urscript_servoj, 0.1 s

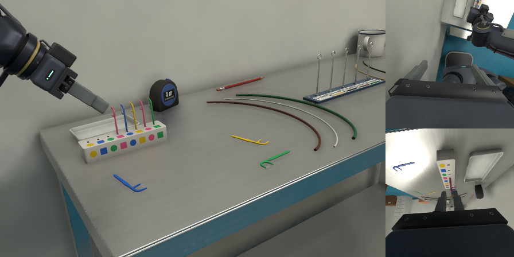R joints -28 54 18 97 -94 58 -67, 542 54 897, 70 -12 -71, 16 99 0, 16. L joints 41 -27 48 98 -1 92 3, 288 195 1176, 17 0 -99, 0 -100 0, 110. Torso joints 465. Camera 289 -514 1089, 58 72 -39, 76 -65 -6
servoj([-0.4828, 0.9377, 0.3117, 1.6903, -1.6455, 1.0054, -1.1624]) # right
rq_move(218) # right
servoj([0.7175, -0.4754, 0.8298, 1.7183, -0.0138, 1.6030, 0.0474]) # left
rq_move(0) # left
set_torso([0.465])

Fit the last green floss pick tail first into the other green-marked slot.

servoj([-0.4137, 0.8875, 0.3311, 1.6804, -1.6345, 0.9834, -1.2502]) # right
servoj([0.7186, -0.4741, 0.8314, 1.7184, -0.0144, 1.6020, 0.0481]) # left
